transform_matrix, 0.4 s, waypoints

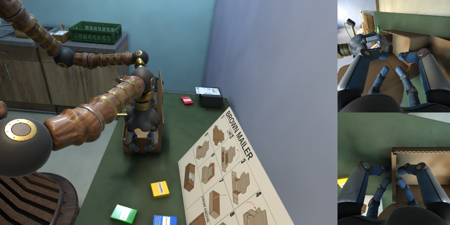R 656 -120 845, 0 0 -100, 73 68 0, 36, tips 0 -30 176, 26 2 174, 2 26 174, -26 -2 174. L 662 83 901, -1 -88 -47, -69 35 -64, 45, tips 0 31 177, 34 0 178, 0 -34 178, -27 -5 176. Base. Camera 631 -798 1453, 15 82 -55, 99 -13 6
right matrix: -0.680 0.733 -0.002 0.656 0.733 0.680 0.000 -0.120 0.002 -0.001 -1.000 0.845; gripper: 0.036; thumb: 0.000 -0.030 0.176; index: 0.026 0.002 0.174; middle: 0.002 0.026 0.174; ring: -0.026 -0.002 0.174
left matrix: -0.726 -0.688 -0.014 0.662 -0.316 0.352 -0.881 0.083 0.611 -0.635 -0.473 0.901; gripper: 0.045; thumb: 0.000 0.031 0.177; index: 0.034 0.000 0.178; middle: 0.000 -0.034 0.178; ring: -0.027 -0.005 0.176
base: 0.000 0.000 0.000

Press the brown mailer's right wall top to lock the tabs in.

right matrix: -0.681 0.733 -0.004 0.656 0.733 0.681 0.002 -0.113 0.004 -0.002 -1.000 0.892; gripper: 0.055; thumb: 0.000 -0.037 0.178; index: 0.037 0.000 0.179; middle: 0.000 0.038 0.179; ring: -0.036 -0.001 0.178
left matrix: -0.720 -0.693 -0.019 0.661 -0.314 0.350 -0.883 0.082 0.619 -0.630 -0.470 0.896; gripper: 0.049; thumb: 0.000 0.035 0.178; ring: -0.035 0.000 0.178
